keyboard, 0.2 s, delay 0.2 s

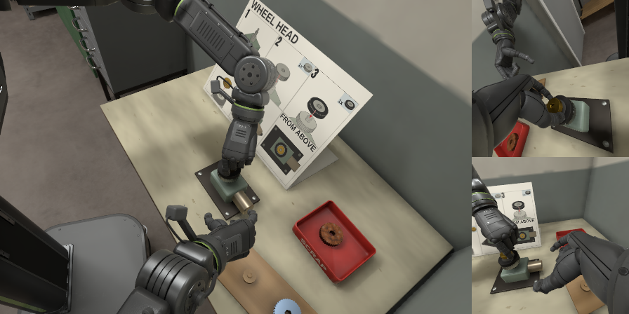R 36 515 223, -9 71 70, 99 0 13, 45, tips 12 -1 105, 13 79 105, 5 36 62, -9 34 55, -18 33 50. L 37 546 356, 1 100 2, 24 -2 97, 18, tips 17 -17 104, 13 -59 105, 6 -37 53, -9 -36 47, -18 -35 43. Base. Camera 1458, 7 82 57, 100 -9 0

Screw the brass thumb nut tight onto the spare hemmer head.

L> q9 z2 thumb -2 1 0 middle 0 1 4 ring 0 1 3 little 0 1 2
